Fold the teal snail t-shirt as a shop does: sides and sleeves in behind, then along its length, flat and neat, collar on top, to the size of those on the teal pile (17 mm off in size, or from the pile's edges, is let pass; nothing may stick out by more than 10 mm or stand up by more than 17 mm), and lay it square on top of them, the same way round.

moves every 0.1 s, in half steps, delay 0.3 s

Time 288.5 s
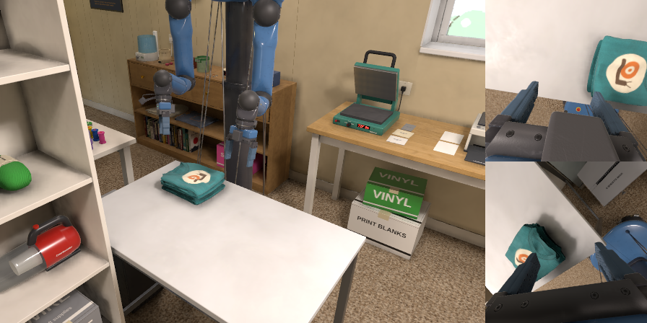C528 R419663618502593464468535588094e432632714 L499664557485597479420500560093e524632643

hold
hold
hold
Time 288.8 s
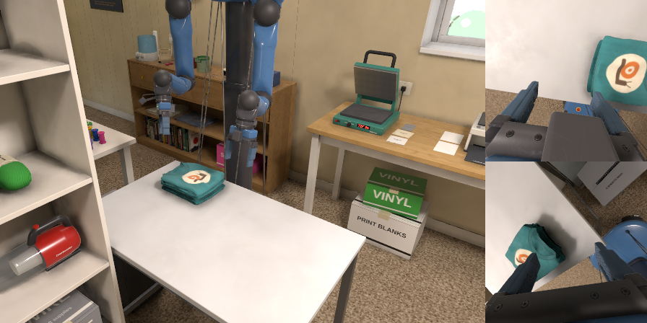C528 R419663618502593464468534588094e432632714 L499664557485597479420500560093e524632643

done
